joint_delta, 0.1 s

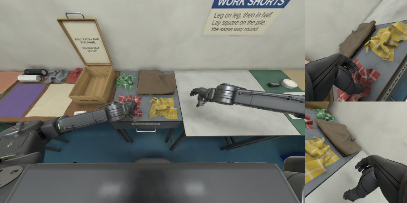R joints 96 71 -121 127 37 -46 68, 461 -246 921, 3 1 -100, 98 21 3, 64, tips 12 1 105, 17 77 105, 3 77 105, -11 78 102, -23 76 91. L joints 41 50 -74 129 16 -71 65, 422 114 862, 5 -1 -100, -96 26 -5, 37, tips 12 -15 104, 17 -64 105, 4 -64 105, -10 -65 102, -23 -66 92. Torso joints 750. Base. Head 0 56. Camera 125 0 1408, 56 0 -83, 0 -100 0

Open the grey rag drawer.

R500499500498501501500501t500500500i500500500m500500500r500499500l499503499 L501499500498501500499501t500501500i500499500m500500500r500500500l500500500 B450476500 E499500
